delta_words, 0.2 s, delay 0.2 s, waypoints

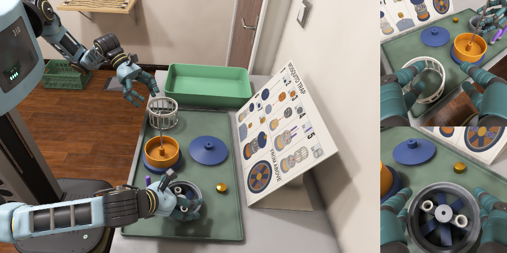R 4 619 387, 59 61 54, 67 0 -74, 92, tips 19 -55 132, 19 53 132, -19 66 130, -19 -65 130. L -132 530 717, 63 59 -50, -62 -1 -78, 51, tips 19 32 131, 19 -36 131, -19 -38 131, -19 39 131. Base. Camera 673, 3 68 73, 100 -4 0

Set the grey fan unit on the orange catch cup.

R down 1 tipaway 0 close 21t500500499i500503499m500488501r500511501 L right 0 tipaway 0 close 23t500489500i500512500m500518500r500482500 B500500500
